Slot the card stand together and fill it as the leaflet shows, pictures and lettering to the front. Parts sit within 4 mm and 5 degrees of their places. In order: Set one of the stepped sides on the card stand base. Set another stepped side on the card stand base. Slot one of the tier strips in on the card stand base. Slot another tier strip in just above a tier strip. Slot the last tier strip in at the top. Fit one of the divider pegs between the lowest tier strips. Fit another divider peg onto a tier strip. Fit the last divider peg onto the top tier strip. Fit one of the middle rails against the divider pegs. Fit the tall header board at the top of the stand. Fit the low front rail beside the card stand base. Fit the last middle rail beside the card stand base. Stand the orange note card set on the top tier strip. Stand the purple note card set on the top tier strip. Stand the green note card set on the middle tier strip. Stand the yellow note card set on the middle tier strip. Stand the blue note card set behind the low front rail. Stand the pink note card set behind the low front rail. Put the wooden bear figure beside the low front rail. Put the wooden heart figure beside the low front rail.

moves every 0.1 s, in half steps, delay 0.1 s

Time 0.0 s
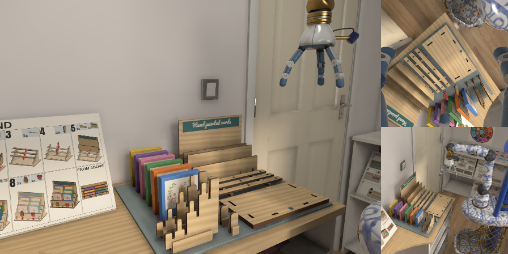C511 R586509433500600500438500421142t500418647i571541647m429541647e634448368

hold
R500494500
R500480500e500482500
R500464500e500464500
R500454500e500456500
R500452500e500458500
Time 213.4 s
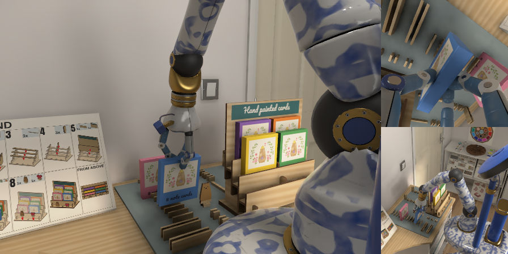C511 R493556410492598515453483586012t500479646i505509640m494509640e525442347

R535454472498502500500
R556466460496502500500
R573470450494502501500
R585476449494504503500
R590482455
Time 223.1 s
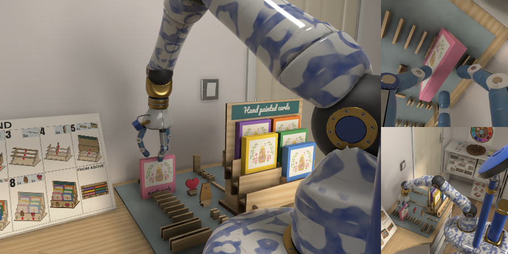C511 R474564445492599515453483587042t500471647i525514647m475514647e508463371

R500518502
R500506500
hold
Rt500503500i496498500m504498500
Rt500509500i492495500m509495500
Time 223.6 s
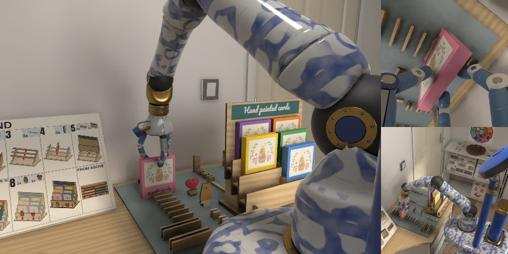C511 R474568445491599515453483586041t500471647i525514647m475514647e507465372

Rt500505500i497498499m503498499
Rt500509497i488494495m512493495
Rt500518492i477487487m523487487
Rt500527485i468481477m532481477
Rt500528484m527482478
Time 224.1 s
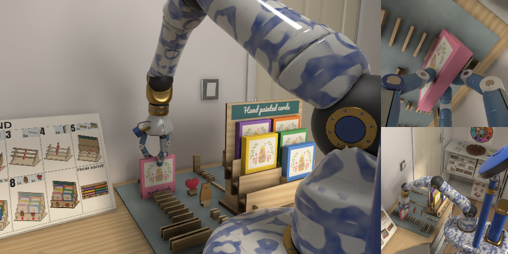C511 R474568445492599515453483586016t500478646i509509643m491509643e507465372

Rt500527485i481484483m519484483
Rt500526486i483484485m518484484
Rt500525487m517484485
Ri484485486m517485485
R500494502t500524487m516485486
R500474502
R500450500
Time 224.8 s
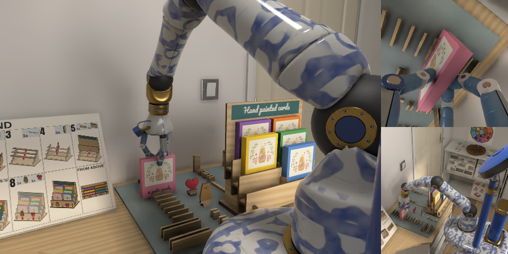C511 R474567445492599514453484587013t500478646i506509641m494509642e507465372

R498430500
R500422500i485486487m515486487
R502430500
R500446500
R498470500
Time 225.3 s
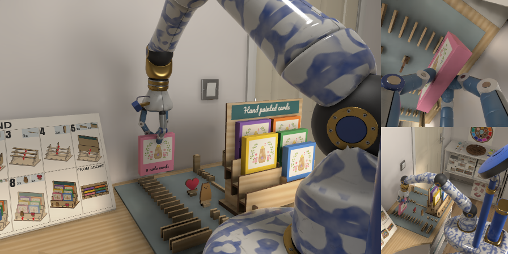C511 R474550445491598515453483586012t500478646i505509641m494508641e511459368

R500490500
hold
hold
B499500500
B492500500
B480500500
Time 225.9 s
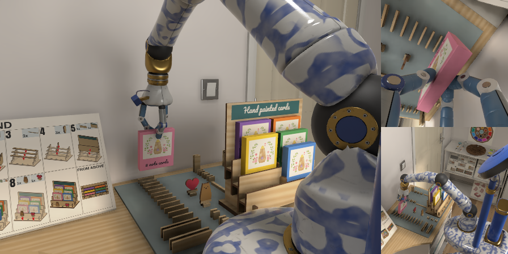C511 R474546445492599515453483586012t500478646i505509641m494508641e512458367

B467500500
B455500500
B447500500
B442500500
B442500500
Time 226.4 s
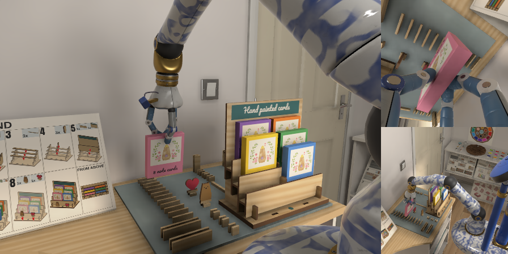C511 R483547428492599515453483587012t500478646i505509641m494508641e521458349

B444501500
R500500500 B450501501
B460500501
B472500500
B488500500
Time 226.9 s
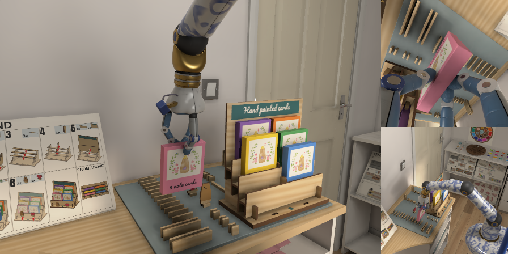C511 R496546402492599515453483586012t500478646i505509641m494508641e534458324

hold
hold
hold
Rt500525486
hold
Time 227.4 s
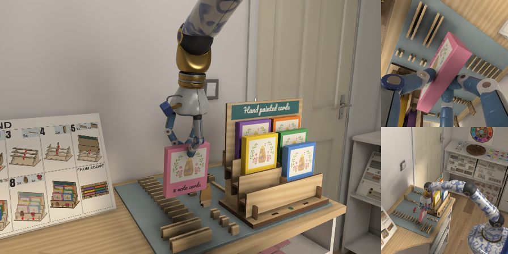C511 R498546400492599515453483586012t500478646i505509641m494508641e536458322

hold
hold
R529494487
R560488474500502502500
R583484467500502504500
